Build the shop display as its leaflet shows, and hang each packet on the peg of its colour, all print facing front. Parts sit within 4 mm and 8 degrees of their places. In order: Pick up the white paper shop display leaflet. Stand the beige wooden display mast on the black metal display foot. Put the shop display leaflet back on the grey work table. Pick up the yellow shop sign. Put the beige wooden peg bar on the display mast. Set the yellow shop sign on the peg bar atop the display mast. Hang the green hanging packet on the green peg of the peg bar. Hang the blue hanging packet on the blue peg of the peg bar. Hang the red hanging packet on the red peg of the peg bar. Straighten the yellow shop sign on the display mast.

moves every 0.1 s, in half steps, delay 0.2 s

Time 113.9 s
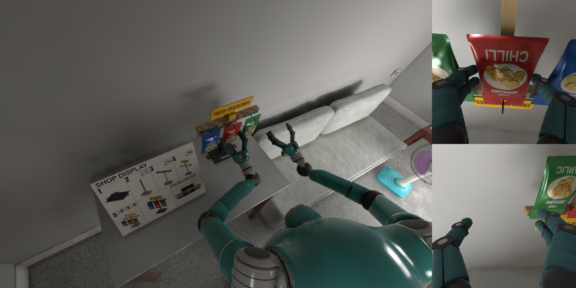C554 R600686413451472583414500449112t500435646i512564647m488564647e687689321 L536690400456473586411499454090t500556645i512449646m488449646e511698297

hold
hold
hold
Lt500487501i500507500m500513501
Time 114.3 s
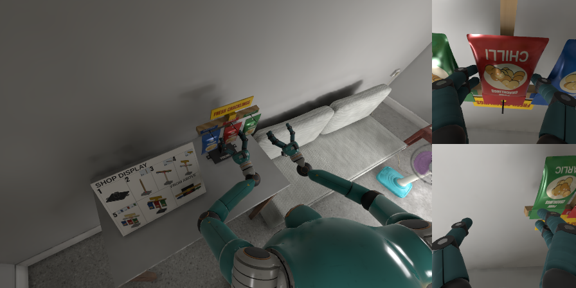C554 R600686413451472583414500449112t500435646i512564647m488564647e687689321 L536690400456474586411498454090t500556645i512449646m488449646e510698296

Lt500495500i500503500m500505500
Lt500501500i500499500m500499500
Lt500502500i500498500m500498500
Lt500503500i500497500m500497500
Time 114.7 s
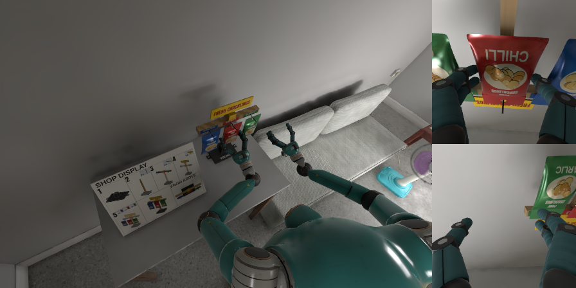C554 R600686413451472583414500449112t500435646i512564647m488564647e687689321 L536690400456474586411498454091t500556645i512449646m488448647e510698296

Lt500504500i500496500m500496500
Lt500503500i500494500m500495500
Lt500501500
Lt500499500
